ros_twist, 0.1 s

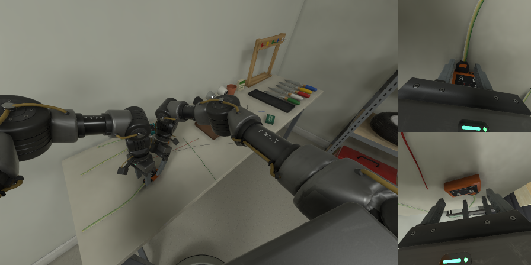R 559 46 846, -36 55 -75, -84 -55 0, 96. L 509 83 841, -12 16 -98, 82 57 0, 45. Base. Head -20 43. Camera 128 -28 1413, 68 -25 -69, -34 -94 0

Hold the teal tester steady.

right_twist: {linear: {x: 0.015, y: 0.007, z: 0.085}, angular: {x: 0.00, y: 0.00, z: -0.46}}
right_gripper: {position: 0.096}
left_twist: {linear: {x: 0.070, y: 0.091, z: 0.122}, angular: {x: -0.33, y: -0.15, z: -0.47}}
left_gripper: {position: 0.045}
cmd_vel: {linear: {x: 0.000, y: 0.000}, angular: {z: 0.00}}
head: {pan: 0.00, tilt: 0.00}
